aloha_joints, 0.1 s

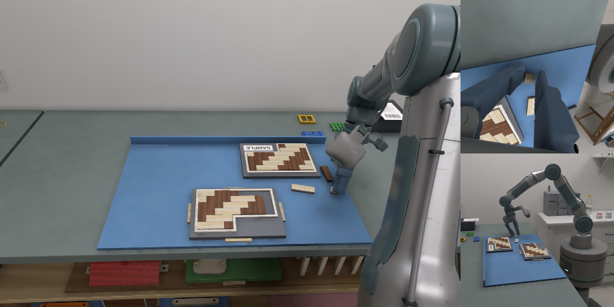R joints 31 28 100 2 71 -84, 433 -229 35, -27 21 -94, -75 57 34, 25. Torso joints 29. Base. Camera -37 245 597, 75 -26 -61, -30 -95 4
[0.538, 0.493, 1.753, 0.041, 1.237, -1.472, 0.27, 0.029, 0.000, 0.000, 0.000]

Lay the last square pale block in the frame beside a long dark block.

[0.538, 0.502, 1.760, 0.041, 1.220, -1.474, 0.27, 0.029, 0.000, 0.000, 0.000]
